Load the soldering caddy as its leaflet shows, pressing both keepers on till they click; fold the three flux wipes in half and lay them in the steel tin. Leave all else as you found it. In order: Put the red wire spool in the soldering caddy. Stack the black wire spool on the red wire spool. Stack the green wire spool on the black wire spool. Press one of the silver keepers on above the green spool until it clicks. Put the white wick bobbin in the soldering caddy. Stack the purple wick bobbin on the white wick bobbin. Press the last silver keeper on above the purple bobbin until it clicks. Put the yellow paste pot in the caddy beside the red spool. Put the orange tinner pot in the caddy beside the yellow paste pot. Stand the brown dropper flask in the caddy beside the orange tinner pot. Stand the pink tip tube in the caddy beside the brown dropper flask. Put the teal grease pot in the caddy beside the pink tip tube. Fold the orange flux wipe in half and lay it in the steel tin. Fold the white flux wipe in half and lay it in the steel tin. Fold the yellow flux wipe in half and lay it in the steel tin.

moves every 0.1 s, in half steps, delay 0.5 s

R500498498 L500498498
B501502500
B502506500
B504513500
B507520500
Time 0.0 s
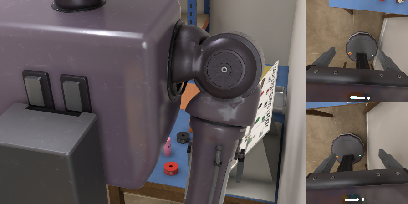C533 R531694460500600500596500471110e512649374 L466686487500600500596500471110e416652415

B510527500
L492502502 B512532500
B513538499
R498500498 B515543499
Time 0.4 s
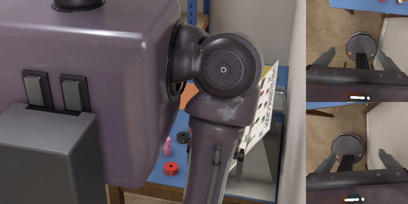C533 R531694461500600500596500471110e511649375 L465686488500600500596500471110e415652416

B517547499
B518551500
B519556500
B520559500
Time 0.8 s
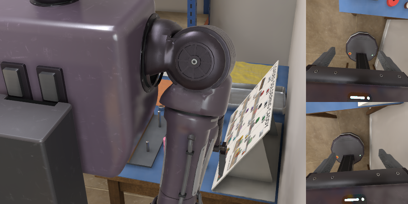C533 R519694469500600500596500471110e502649382 L454686496500600500596500471110e406652423

B521561499
B522563499
B523565499
B523566500
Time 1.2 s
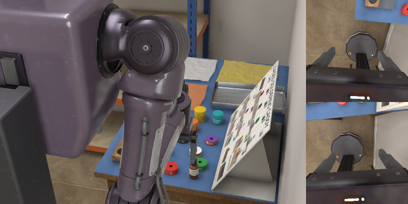C533 R501694483500600500596500471110e484649395 L436686509500600500596500471110e388652436

B523565500
B523564499
B523563499
B522562499
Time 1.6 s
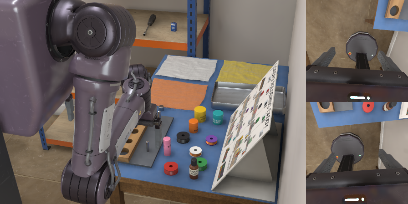C533 R478694500500600500596500470110e461649411 L413686527500600500596500470110e365652453

B521559500
B519556500
B518552500
B517548499
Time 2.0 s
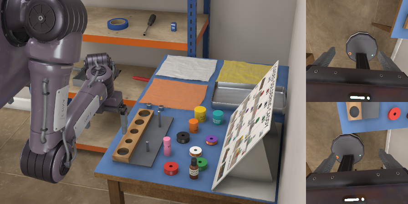C533 R453694518500600500595500470110e436649430 L388686545500600500595500470110e340652471

B515542499
B513537500
L504498496 B511532500
B509527500
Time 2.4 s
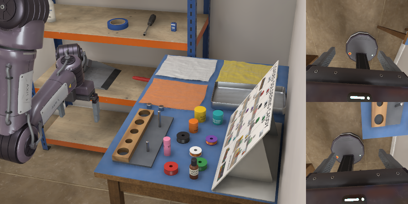C533 R431694534500600500595500470110e414649446 L366686562500600500595500470110e318652488

B507520500
B505513500
B502507499
B501503498
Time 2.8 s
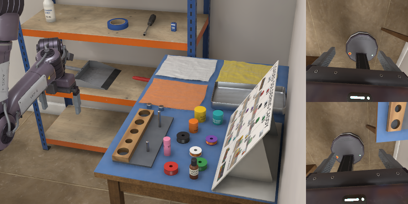C533 R416694546500600500595500470110e397649458 L351686573500600500595500470110e302652500

B504502494
B509505488
B514509481
B519512475
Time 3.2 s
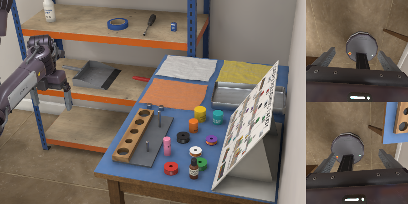C533 R409694551500600500595500470110e389649464 L344686578500600500595500470110e293652506

B524515469
B528517463
B531520458
B535522452
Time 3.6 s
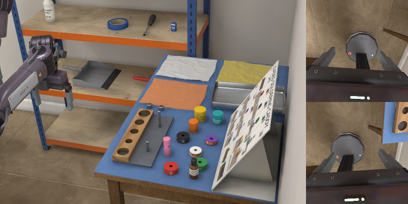C533 R410694551500600500595500468110e388649466 L346686580500600500595500467110e293652509

B539523447
B543525442
B547527438
B550529434
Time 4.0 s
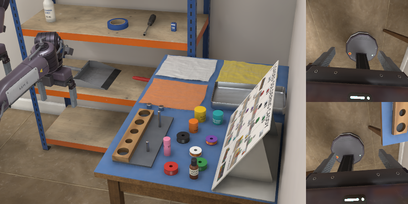C533 R414694557500600500591500458110e383649473 L353686592500600500591500458110e293652526

B552530430
B555531427
B557532424
B559533421
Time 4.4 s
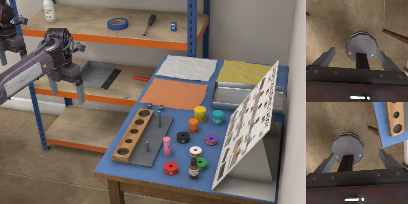C533 R421694564500600500582500443110e377649486 L366686609500600500582500443110e296652553

B560534420
B562535418
B562535417
B562535417
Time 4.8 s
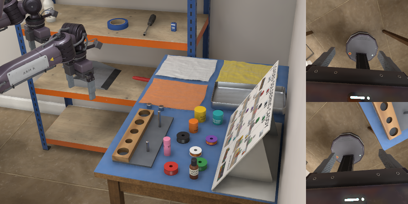C533 R431693573500600500568500427110e372649505 L388686628500600500568500427110e307652587

B562535418
B562534418
B561534420
B559533421
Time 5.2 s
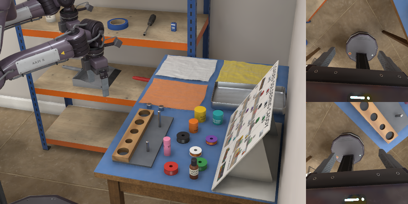C533 R446694578500600500548500412110e371649528 L418686643500600500548500412110e329652623

B557533423
B555532426
B554531429
B551529432
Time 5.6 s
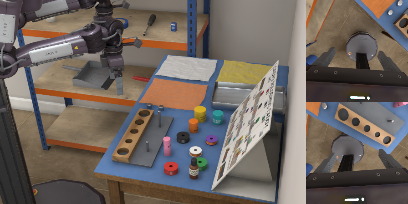C533 R461694581500600500524500403110e377649550 L451686650500600500524500403110e359652653

B548527436
B544526441
B540524445
B536522450
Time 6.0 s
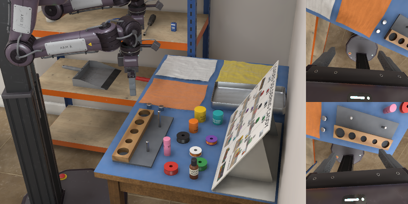C533 R476694579500600500501500400110e386649569 L482686649500600500501500400110e394652674

B533520456
B529518461
B524515467
B520512473
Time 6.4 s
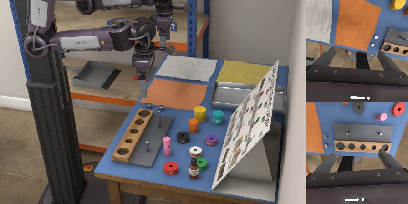C533 R488694575500600500482500402110e398649583 L507686643500600500482500402110e426652684

B515510479
B511507485
B506504492
hold
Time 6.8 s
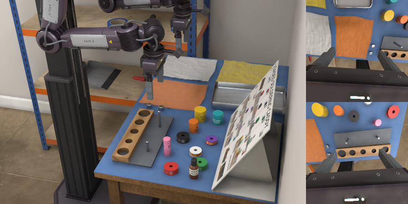C533 R494694571500600500469500405110e407649592 L522686636500600500469500405110e449652687

hold
R498502492
R501504488500500500493
R504502492
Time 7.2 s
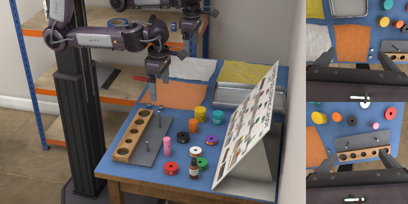C533 R497694569500600500463500407110e412649595 L529686632500600500463500407110e461652688

hold
hold
hold
hold
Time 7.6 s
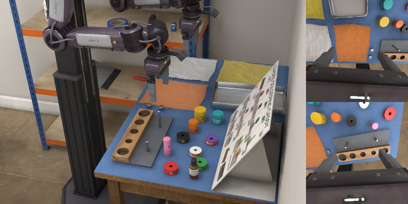C533 R497694568500600500463500407110e413649595 L529686632500600500463500407110e462652688

hold
hold
hold
R500506496
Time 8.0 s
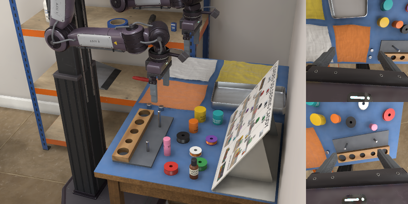C533 R498694567500600500463500407103e414649595 L529686632500600500463500407110e462652688

R500516490500500500493
R501530482
R505542474500500500487
R506550464
R508550456500498498495
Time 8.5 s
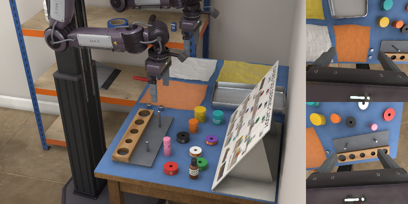C533 R498694567500600500463500407103e414649595 L529686632500600500463500407110e462652688

R507542448500496498500
R507530440500496500495
R509522434498496500500
R511518429498496498495
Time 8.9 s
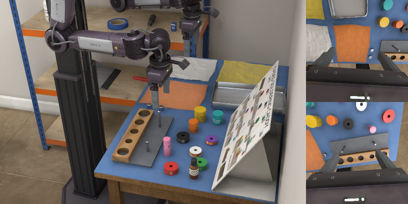C533 R498699564500600500463500407093e415650593 L529686632500600500463500407110e462652688

R511516427500494498500
R509516430500494500495
R509520435498496500500
R507526442498496500500
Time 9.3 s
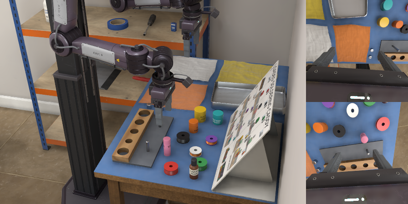C533 R501710551500600501465500406080e420651589 L529686632500600500463500407110e462652688

R506534454
R505538470
R501532484
R500520494
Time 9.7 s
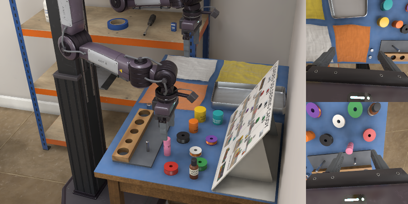C533 R503715535500600501469501405070e428653583 L529686632500600500463500407110e462652688

R500508500
hold
hold
hold
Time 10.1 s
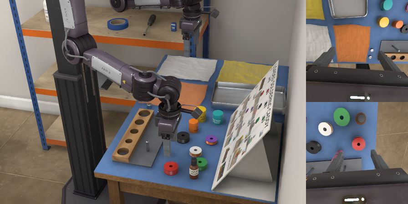C533 R505722525500600500471500404070e432652574 L529686631500600500463500407110e462652688

hold
hold
R498496504
hold
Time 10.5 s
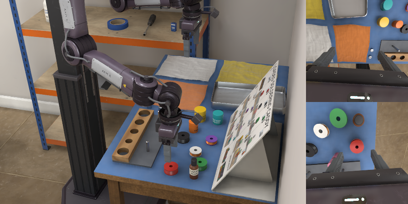C533 R505725524500600500471500404070e433652572 L529686632500600500463500407110e462652688

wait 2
R498504502
R500512502500500500497
R498524500
R498534500
R500542502
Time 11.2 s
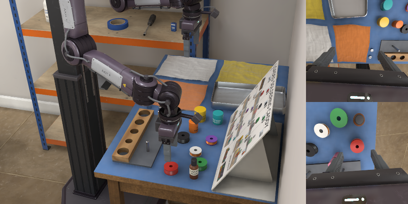C533 R505725524500600500471500404070e432652573 L529686632500600500463500407110e462652688

R500548502
R498546502500500498497
R498538502
R498526502
